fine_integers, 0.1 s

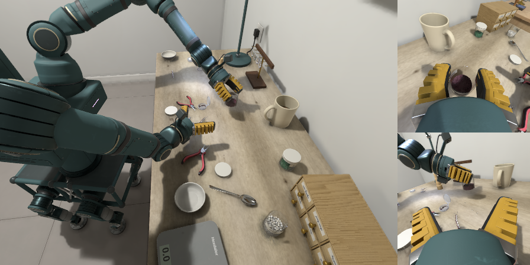R 621 22 88, 59 81 -4, 81 -59 0, 87. L 737 147 104, 69 -55 -47, -62 -79 1, 46. Camera 664 -483 565, -6 67 -74, 99 10 1
62063,2157,8812,-16914,-8607,-16323,8715,73676,14728,10369,23010,-7917,13786,4626

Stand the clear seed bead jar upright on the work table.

62064,2145,8815,-16907,-8603,-16321,8720,76817,18038,9470,23710,-6849,14325,4025
